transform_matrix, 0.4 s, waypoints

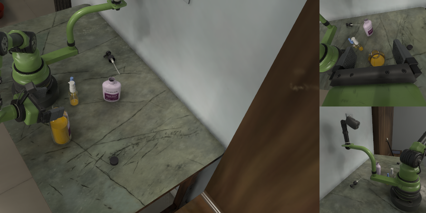R 249 -23 222, -10 93 -34, 99 10 0, 94. Camera 933 -220 1067, -45 45 -77, 59 80 12
matrix: -0.040 0.995 -0.096 0.249 0.339 0.104 0.935 -0.023 0.940 0.005 -0.342 0.222; gripper: 0.094

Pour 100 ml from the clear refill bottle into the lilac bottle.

matrix: -0.041 0.995 -0.096 0.250 0.341 0.104 0.934 -0.023 0.939 0.006 -0.344 0.201
